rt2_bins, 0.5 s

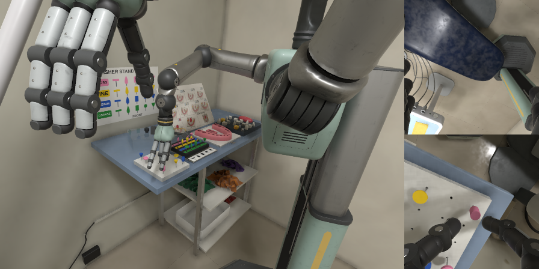R 471 -25 85, -3 10 -100, -8 99 10, 23, tips 0 -21 145, 23 102 129, 0 19 146, -23 102 129. L 320 462 456, 0 0 -100, 0 -100 0, 126, tips 0 76 145, 23 -74 147, 0 -74 147, -23 -74 147. Base. Camera 164 676 520, 21 -90 -39, -97 -25 7

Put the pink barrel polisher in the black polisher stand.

0 129 133 128 128 128 128 209 128 128 128 128 128 128 128 128 128 128 128 128 128 127 128 128 128 128 0 128 128 128 128 128 128 128 128 128 128 128 128 128 128 128
